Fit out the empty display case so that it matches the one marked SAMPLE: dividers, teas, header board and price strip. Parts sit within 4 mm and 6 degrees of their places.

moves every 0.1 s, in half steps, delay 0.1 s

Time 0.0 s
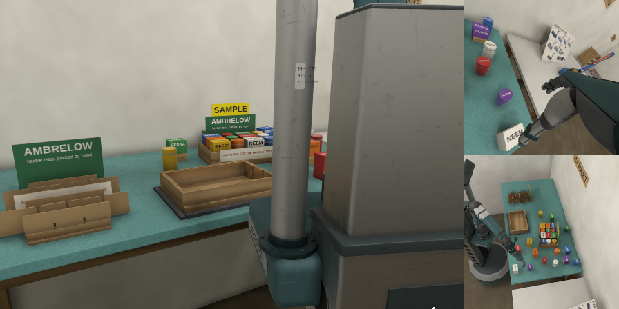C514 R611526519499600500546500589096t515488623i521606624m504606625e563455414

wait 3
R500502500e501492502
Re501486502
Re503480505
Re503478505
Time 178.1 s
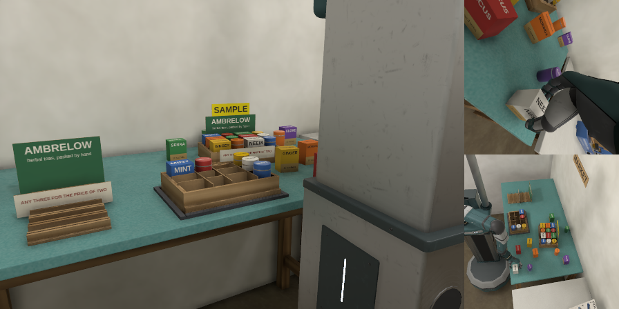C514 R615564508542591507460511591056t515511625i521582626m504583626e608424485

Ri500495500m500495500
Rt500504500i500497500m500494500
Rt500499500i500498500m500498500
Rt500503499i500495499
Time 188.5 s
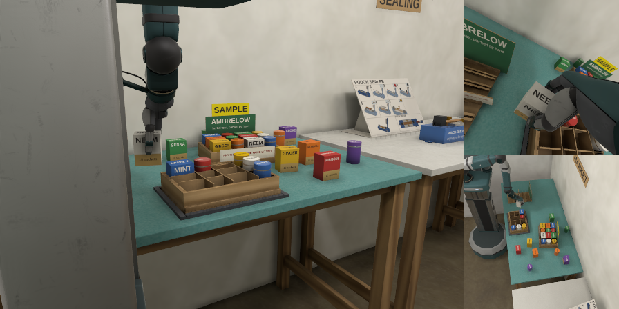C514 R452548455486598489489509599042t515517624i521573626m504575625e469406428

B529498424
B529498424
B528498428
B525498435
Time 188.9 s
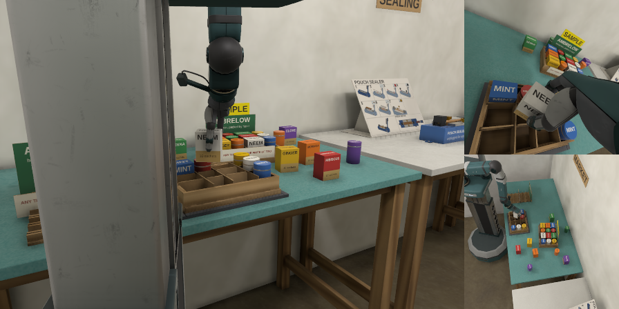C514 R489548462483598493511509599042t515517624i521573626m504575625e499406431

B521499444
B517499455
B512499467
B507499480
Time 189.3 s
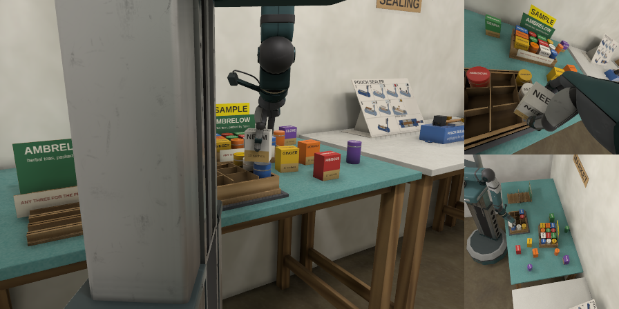C514 R517548461482598495528509596042t515517624i521573626m504575625e522406429

R498500500 B504500494
B506500508
B511500520
R502498500 B519500532
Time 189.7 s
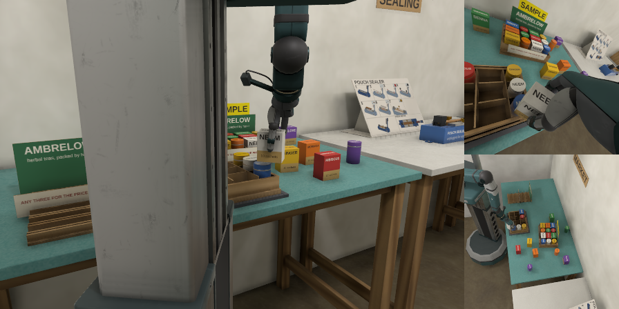C514 R523548460482598496531509595042t515517624i521573626m504575625e526406428

R502498500 B526501544
R500500500 B532501555
R498500500 B537502563
B542502570
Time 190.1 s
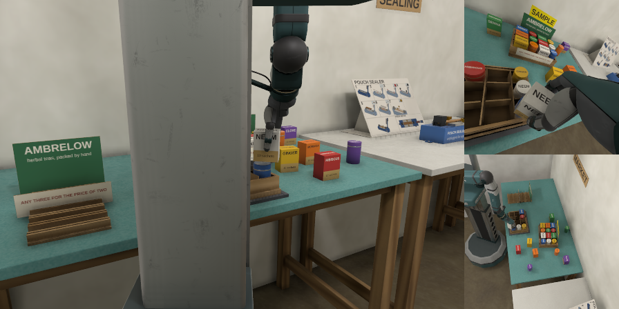C514 R520548461483598494519509598042t515517624i521573626m504575625e527406429

B546503576
R500500500 B548503580
B549504583
B550504583
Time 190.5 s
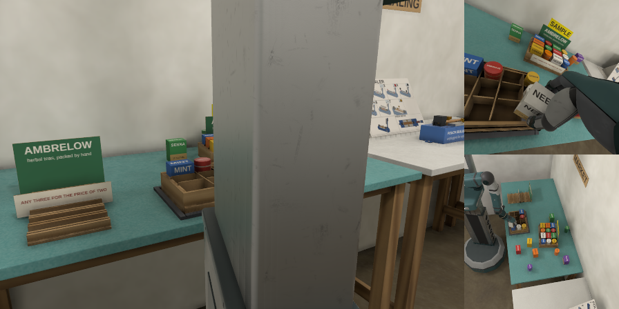C514 R514548461484598490498509600042t515517624i521573626m504575625e528406432

B549504580
R502500501500500500500 B547504577
B544503573
B540503564
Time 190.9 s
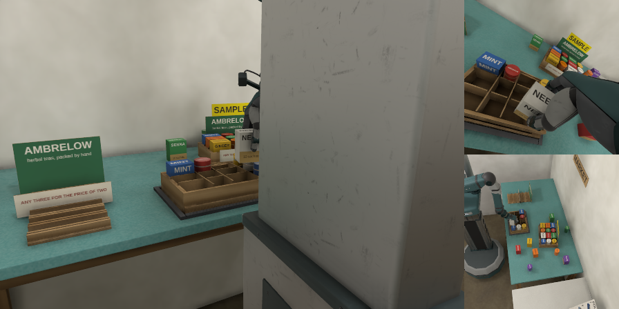C514 R508548460487598487475509596042t515517624i521573626m504575625e528406435

B535502556
B530502548
B524502537
B517501526
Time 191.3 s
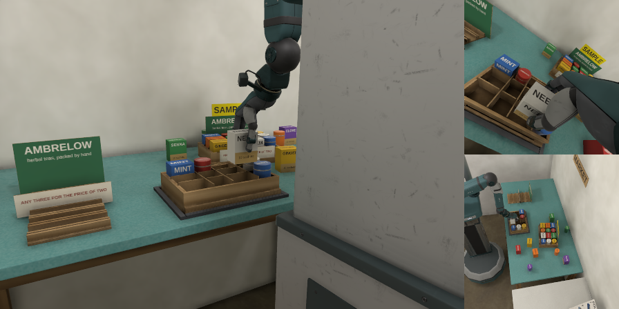C514 R504548459489598485459509591042t515517624i521573626m504575625e528406437

R500500500 B509501513
R503498500
R502498499
hold
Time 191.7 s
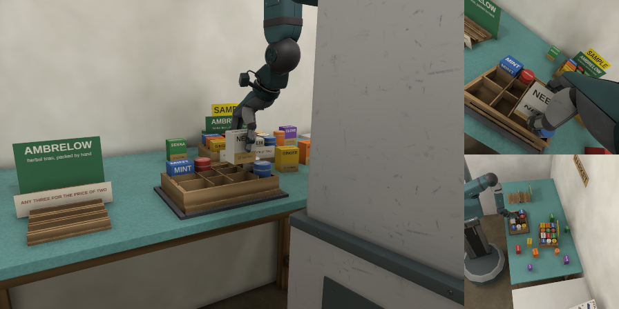C514 R504548459490598484454509588042t515517624i521573626m504575625e529406439

hold
hold
R487496482500494500500 B500500500
R474494464500488500500
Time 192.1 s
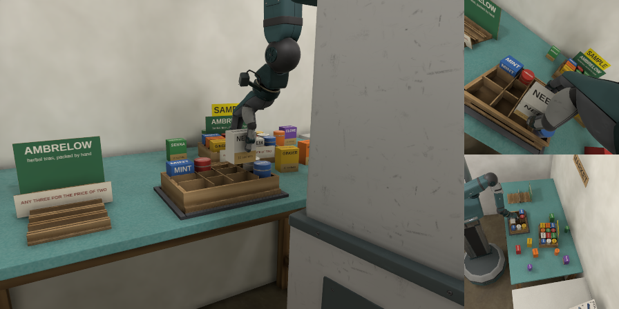C514 R503548459490598485454509588042t515517624i521573626m504575625e529406438

R462496451500484500500
R457502445500482500500
R462504451500484500500
R474504464500488500500
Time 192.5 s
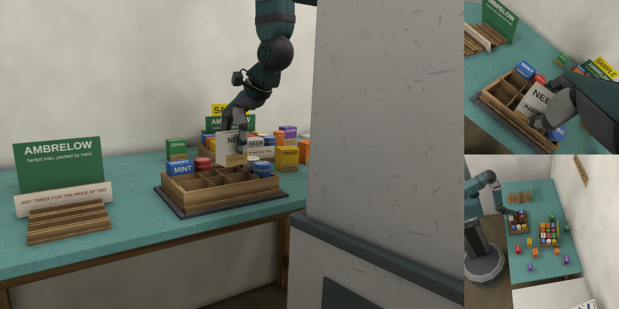C514 R497547450492598484445509583042t515517624i521573626m504575625e523405433

R486502481
R495500491
hold
hold
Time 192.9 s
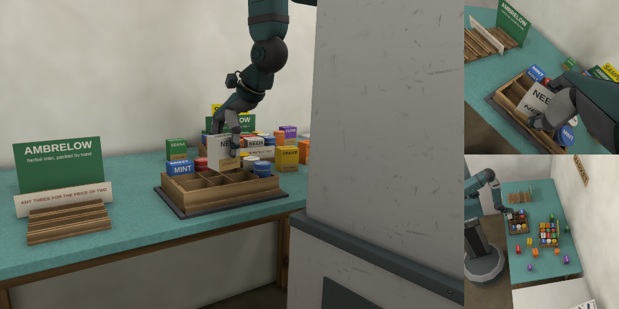C514 R493548445493598484441509580042t515517624i521573626m504575625e520406430

B501500499
B508500495
B521500488
B537499478
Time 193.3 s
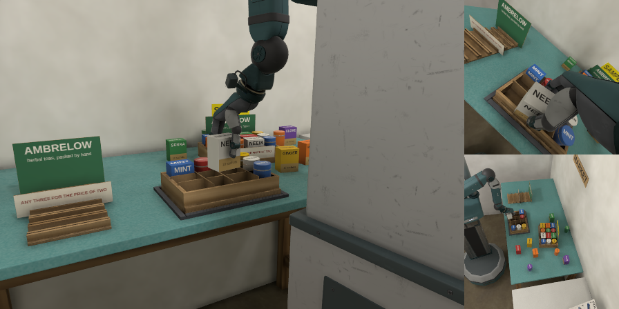C514 R494548445493598484441509580042t515517624i521573626m504575625e521406430

R507498505 B550498468
B558498464
B560498465
B557498467
